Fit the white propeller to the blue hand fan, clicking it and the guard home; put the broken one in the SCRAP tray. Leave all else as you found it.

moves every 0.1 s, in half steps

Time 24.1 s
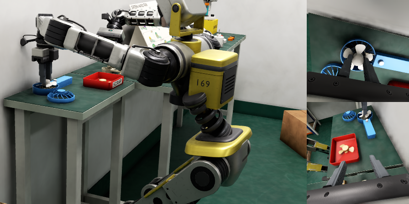C517 R452599752475564428405499532060e535560771 L407615683500600500532500595028e433558616

hold
hold
L500512500
L500522500
L500532500
L500540500
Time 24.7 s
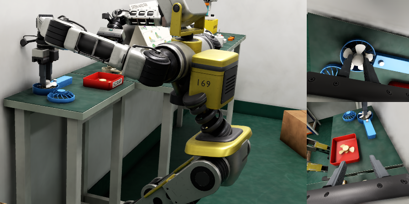C517 R452599752475564428405499532060e535560771 L407615683499600500532500595028e433558616

L500542500
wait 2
L500540500
L500538500
L500528500
L500516500
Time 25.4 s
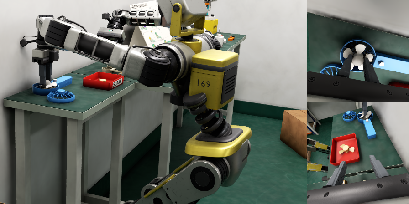C517 R452599752475564428405499532060e535560771 L407615683500600500532500595028e433559616

L500504500
L500494500
L500490500
hold
hold
